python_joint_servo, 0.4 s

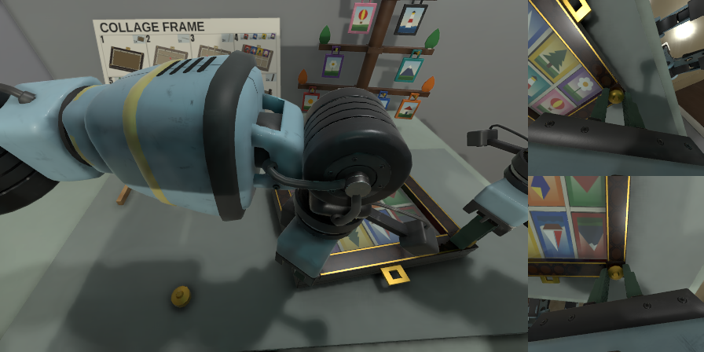R joints 117 80 -65 132 98 -102 35, 391 -357 63, 1 0 -100, 29 -96 0, 25. L joints 138 -1 -87 103 -79 90 -30, 377 -88 64, 0 1 -100, -71 70 1, 25. Torso joints 221. Base. Camera 252 -9 372, 71 -8 -70, -11 -99 0
right.servo_j([2.038, 1.399, -1.129, 2.300, 1.709, -1.773, 0.608])
right.gripper.move(0.025)
left.servo_j([2.408, -0.018, -1.526, 1.794, -1.387, 1.577, -0.530])
left.gripper.move(0.025)
torso.move(0.221)
base.move(0.000, 0.000, 0.000)

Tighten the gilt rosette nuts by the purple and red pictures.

right.servo_j([2.029, 1.398, -1.119, 2.300, 1.708, -1.776, 0.880])
right.gripper.move(0.020)
left.servo_j([2.392, -0.024, -1.511, 1.794, -1.402, 1.597, -0.792])
left.gripper.move(0.020)
